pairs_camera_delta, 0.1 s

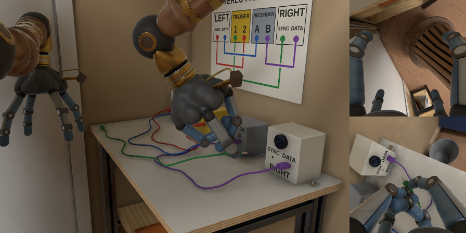R 122 70 655, 57 78 25, -82 57 9, 0, tips 0 18 150, 14 0 176, 0 -24 109, -14 0 176. L -353 44 847, 6 99 11, 77 2 -64, 195, tips 0 110 179, 110 0 179, 0 -110 179, -110 0 179. Base. Camera 1127, 0 -96 -26

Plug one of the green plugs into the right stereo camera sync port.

R: position x=+15 y=+5 z=+13 rotation rx=+0.5 ry=-8.5 rz=-2.2 thumb thumb_x=+0 thumb_y=+4 thumb_z=-4 index index_x=-7 index_y=+0 index_z=-4 middle middle_x=+0 middle_y=-2 middle_z=+3 ring ring_x=+6 ring_y=+0 ring_z=-3 | L: position x=+0 y=+0 z=+0 | base forward=+0 left=+0 turn_left=+0.0
